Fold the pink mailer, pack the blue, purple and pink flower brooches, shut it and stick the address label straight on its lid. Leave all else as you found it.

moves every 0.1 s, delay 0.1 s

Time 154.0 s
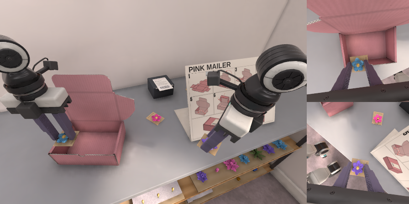C541 R532594312484598513564500577041e614518281 L432601320500600499600500499041e389503267

R443500504501507501500
R445500504500507501500
R454500503500506501500e456492521
R476500501
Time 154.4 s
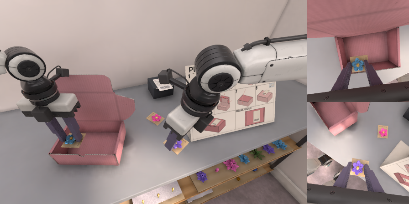C541 R508594313486598515571500570041e591514295 L432602321500600500600500498041e389503268

hold
R501499501
hold
L500507500
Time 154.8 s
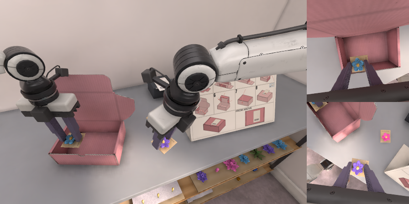C541 R507594314485598515572500570041e590514295 L432602321500600500600500498041e389503267

L500525500
L500539500
L500543500
L500537500501500499500
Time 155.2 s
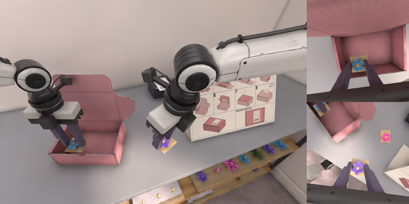C541 R507594314485598515572500570041e590514295 L432616321500600499600500498041e391508273

L500525500
L500514500
L500506500
hold
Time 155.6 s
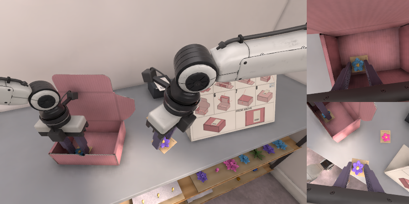C541 R507594314485598515572500570041e590514295 L432624321501600500600499498041e391512275

hold
L500500500500500500511
hold
hold
hold
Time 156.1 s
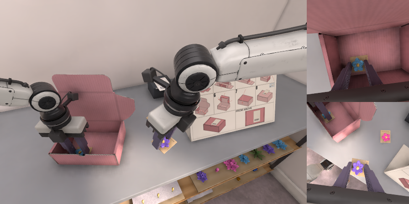C541 R507594314485598515572500570041e590514295 L432624320501600500600499498052e391512275

hold
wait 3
R476503503 L500475501
R451505505 L499451500
R441506505e441502516 L497448497
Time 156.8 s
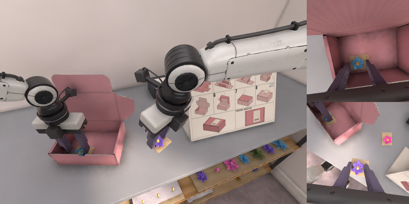C541 R497595315485598515572500570041e580515299 L432613321501600501600499498052e390507271

R442506506e442502510 L493457492499502500500
R443504509 L482466482499504500500
R443502513 L469475471500507500500
R444500517 L461482464500508500500
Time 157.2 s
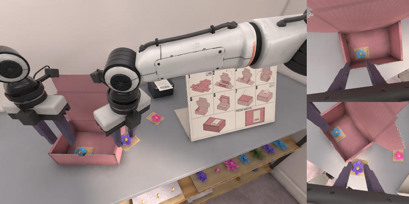C541 R469597320486598514572500570041e555517302 L422596311501600501600499491052e381504256

R448500519 L458486462499509501500
R461506517 L457486462499509501500
R476513512e474510495 L456486462499509501500
R488510507e487505497 L459488464499509501500
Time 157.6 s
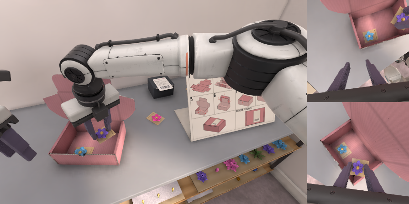C541 R454601326486598515572500570041e537524300 L403590295501600501597499477052e366519231

L462490468499508501500
L468492474499507501500e497572483
L476494480498505501500e502542491
L480495482498503502500e502519489
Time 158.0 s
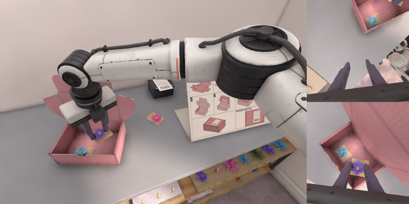C541 R454601326485598515572500570041e536524300 L392587285502600501595499468052e364549221

L481495484499503502500e501505485
L481495485499503501500e501496483
L487497490499502501500e500494487
hold
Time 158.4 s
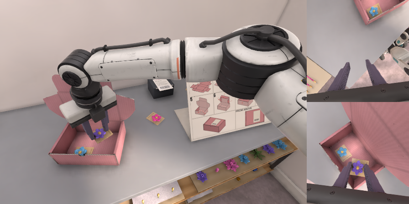C541 R454601326485598515572500570041e536524300 L385585279501600501593499464052e364550214

hold
L500499500
hold
R500514499 L500500500
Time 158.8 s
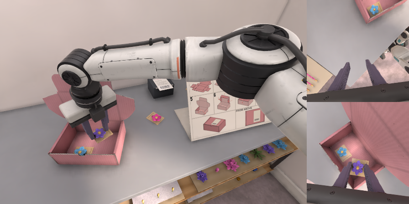C541 R454601326485598515572500570041e536524300 L385584279500600500593500464052e364549214

R500532498
R500542498
R500542500e494520501
R500534500
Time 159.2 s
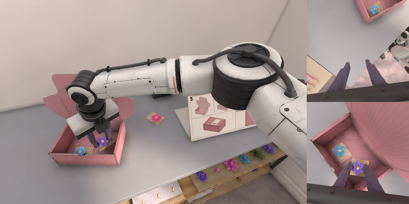C541 R454617326485598515572500570041e535532300 L385584279500600500593500464052e364549214

R500522500
R500510500500500500500
R500503500
hold
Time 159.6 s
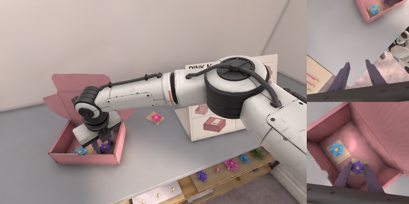C541 R454623326485598515572500570041e534535300 L385584279500600500593500464052e364549215

hold
R500500500500500500511
hold
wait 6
R500475500500500500503
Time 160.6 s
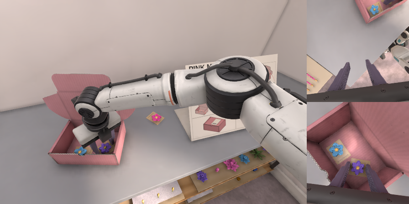C541 R454623326485598515572500570052e534535300 L385584279500600500593500464052e364549215

R501451500
R504449500e508470499
R510460499501502500500
R527471499503505501500
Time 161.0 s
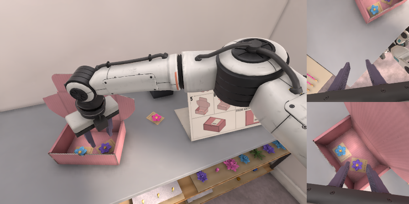C541 R455605326485598516572500569055e538524300 L385585279500600500593500464052e364549214

R543481498505508503500
R553490501506510504500e555479503
R557497504506511504500e555482499
R557504509505511503500e553489496
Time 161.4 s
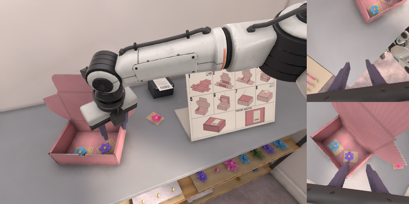C541 R477598326483595527582498558055e561515301 L385585279500600500593500464052e364550214

R555509515505510503500
R550512525506510503500
R542513536507511503500
R530513546506511503500e518511499
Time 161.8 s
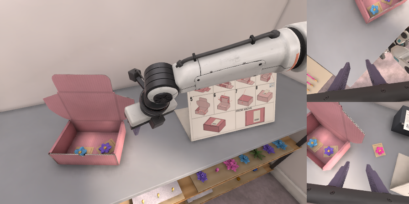C541 R497602335483591537589498546055e580516299 L385585279500600500593500464052e364549214

R518513553506510503500e505514503
R509514554506509503500e495516506
R503516550504507502500e489517507
R498515540503504501500e485516507
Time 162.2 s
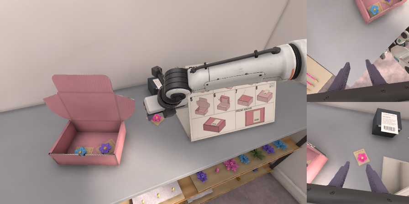C541 R504608357485587547595500532055e580523301 L385585279500600500593500464052e364550214

R495513527e486514506
R496508514e492507503
hold
hold
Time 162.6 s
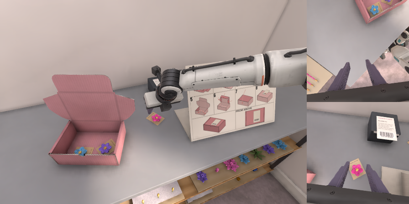C541 R503613367485586549595500530055e576527303 L385585279500600500593500464052e364549214

R499499500
R500502500500500500507
R500512499
R501523499500501501500
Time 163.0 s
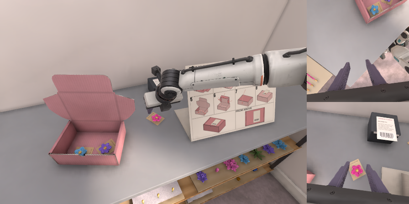C541 R503614367485586549595500530055e576528303 L385585279500600500593500464052e364549214

R501525500
R500519500
R499510500
hold
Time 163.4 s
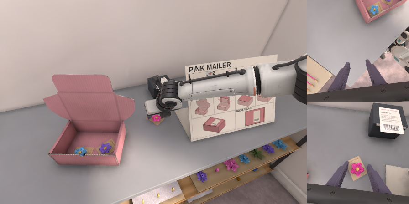C541 R503623367485586549596500529062e575533304 L385585279500600500593500464052e364549214

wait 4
R500500500500500500478
hold
hold
hold
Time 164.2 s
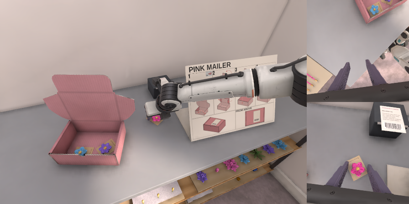C541 R503623367485586549596500529058e575533304 L385585279500600500593500464052e364549214

hold
hold
hold
hold
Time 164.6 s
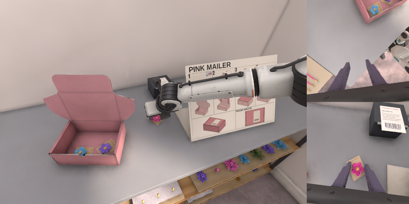C541 R503623367485586549596500529043e575533304 L385585279500600500593500464052e364549214

R500500500500500500495
hold
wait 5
R502481488500499500500e508485497
R503464475500497500500e516471493
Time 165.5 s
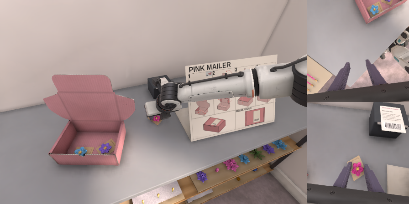C541 R504623366485586549596500529041e576531303 L385585279500600500593500464052e364549214

R503463462501496500500
R502473452500495500500
R499480447499493500500
R494483446499492500500e509484492
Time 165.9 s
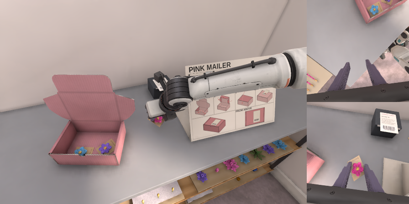C541 R504607345480585548593500537041e586521299 L385585279500600500593500464052e364549214

R482483450500492500500e496483496
R470483457500491499500e483485501
R459483468499491499500e470488505
R450485479499492500500e461491506
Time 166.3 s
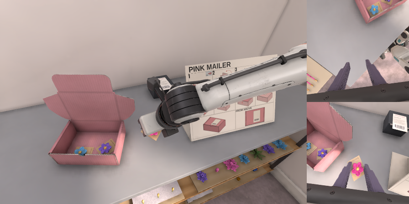C541 R495600328475585546588500548041e579514299 L385585279500600500593500464052e364549214

R445488491500492500500e456496506
R443492500500492500500e455501505
R444495507500493501500e456506504
R444498512500494501500e456510502
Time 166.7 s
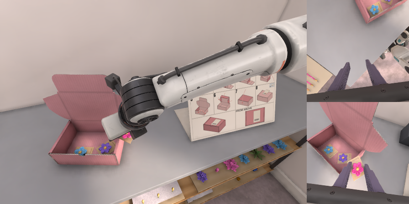C541 R471596325471586542582499558041e559514301 L385585279500600500593500464052e364549214

R445501516500494501500e456514500
R447504518500495501500
R457510518500496501500
R469514515501497501500
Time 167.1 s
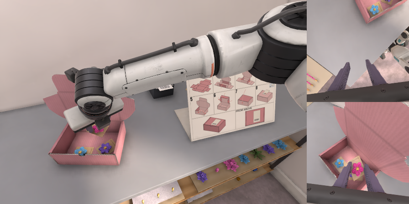C541 R447597332467586539577500564041e540522300 L385585279500600500593500464052e364549214

R484509510
R495503505
hold
hold
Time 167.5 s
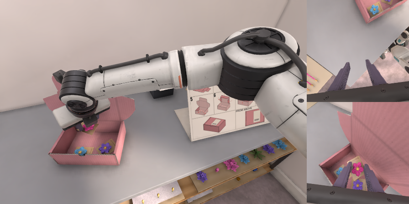C541 R441600335466585539576500565041e536525300 L385585279500600500593500464052e364549214

R501519501
R502538500500500499500e494517501
R501545500e493520500
R500540500e495521500
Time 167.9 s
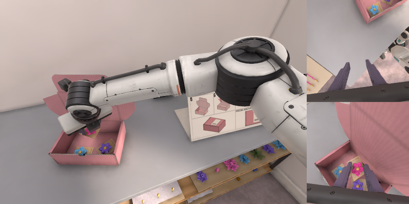C541 R441611335467586539576500565041e534531300 L385585279500600500593500464052e364549214

R501530500e496517500
R500518500
R500508500
hold
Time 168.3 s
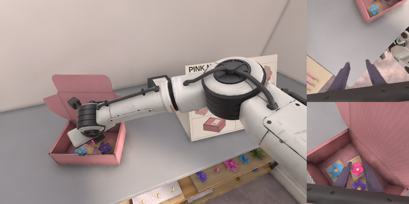C541 R441622335467586539576500565041e533536300 L385585279500600500593500464052e364549214

hold
R501501500499500500511
hold
hold
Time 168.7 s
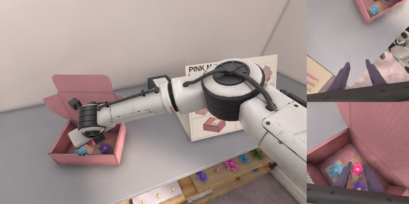C541 R441622335466586539576500565041e533537300 L385585279500600500593500464052e364549214

hold
hold
hold
hold
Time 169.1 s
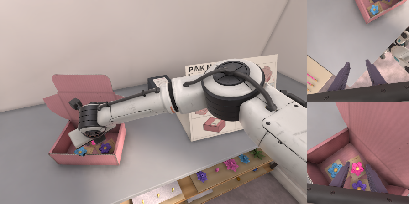C541 R442622335466586539576500565052e533537300 L385585279500600500593500464052e364549214

hold
hold
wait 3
L501501501500501499500
L502502502
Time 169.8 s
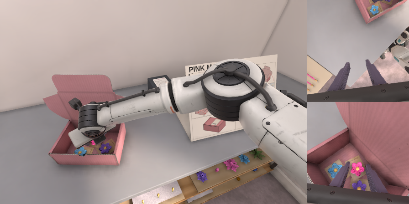C541 R441622335466586539576500565052e533537300 L385585279501600500593499464052e364549214

L502502502500502498500e501503504
L502502502500502498500e501505504
L503502503500502498500e500504503
L504503503500503498500e500503503
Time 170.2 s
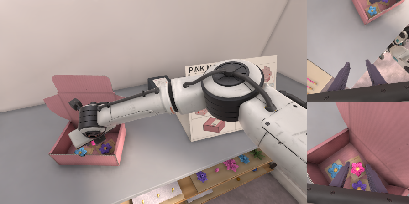C541 R441623335466586539576500565052e533537300 L386586281504600500592497461052e364551216

L504503504500503497500e500504502
L505503505500503497500e500504504
L506503506500504497500e500504505
L506503506501504496500e501504505
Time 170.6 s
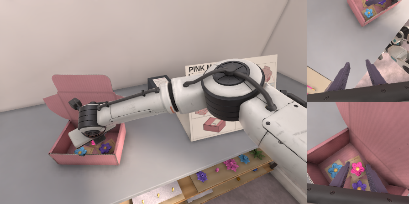C541 R441622335466586539576500565052e533537300 L388587283508600500590493456052e364552218

L507503506501505496500e501505506
L507504507500505496500e500505506
L508504509500505496500e500505507
L509503509501506496500e501505509
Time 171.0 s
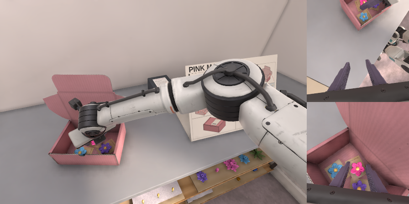C541 R441622335467586539576500565052e533537300 L392589286515599499585487449052e364554221

L509503509501507496500e501505509
L510503509501507496500e501504510
L510503510501507496500e501504511
L510502511501507496500e501503511
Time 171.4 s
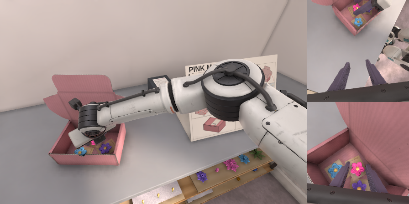C541 R441622335467586539576500565052e533537300 L396590290521598498578483440052e365555225

L510501511501508497500e501502512
L511501512501508497500
L511500512501508497500
L510499512502509497500e501498512
